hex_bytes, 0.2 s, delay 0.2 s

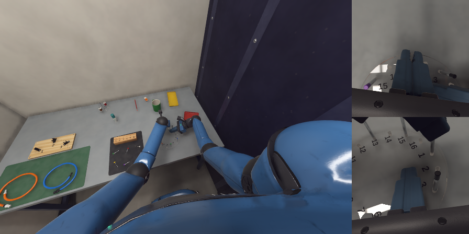R -37 817 501, -82 56 -7, -9 -1 100, 0. L -94 783 535, -5 86 50, 100 0 9, 5. Base. Head -17 52. Camera 856, 0 78 62, 100 0 0

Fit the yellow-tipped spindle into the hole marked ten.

800800800800800800FFF81F801749800800800FFF800800800800800
